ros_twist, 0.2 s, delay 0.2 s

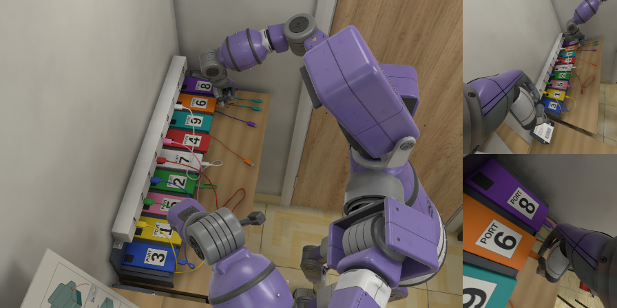R 456 -408 911, -17 42 -89, -18 -90 -39, 0, tips 13 38 108, 19 53 109, 7 45 62, -10 43 56. L 390 233 1265, 0 0 -100, -71 70 0, 5, tips 17 -32 106, 18 -62 108, 6 -43 74, -10 -41 66. Base. Camera 256 595 2078, 10 -57 -82, -98 -17 0

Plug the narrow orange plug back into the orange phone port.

right_twist: {linear: {x: -0.006, y: 0.002, z: 0.000}, angular: {x: 0.00, y: 0.00, z: 0.00}}
right_gripper: {position: 0.000}
right_thumb: {thumb_x: 0.000, thumb_y: -0.005, thumb_z: 0.006}
right_index: {index_x: -0.002, index_y: 0.005, index_z: 0.004}
right_middle: {middle_x: 0.000, middle_y: 0.000, middle_z: 0.005}
right_ring: {ring_x: 0.000, ring_y: 0.000, ring_z: 0.000}
left_twist: {linear: {x: 0.000, y: 0.000, z: 0.000}, angular: {x: 0.00, y: 0.00, z: 0.00}}
left_gripper: {position: 0.005}
left_thumb: {thumb_x: 0.000, thumb_y: 0.000, thumb_z: 0.000}
left_index: {index_x: 0.000, index_y: 0.000, index_z: 0.000}
left_middle: {middle_x: 0.000, middle_y: 0.000, middle_z: 0.000}
left_ring: {ring_x: 0.000, ring_y: 0.000, ring_z: 0.000}
cmd_vel: {linear: {x: -0.001, y: 0.000}, angular: {z: 0.00}}
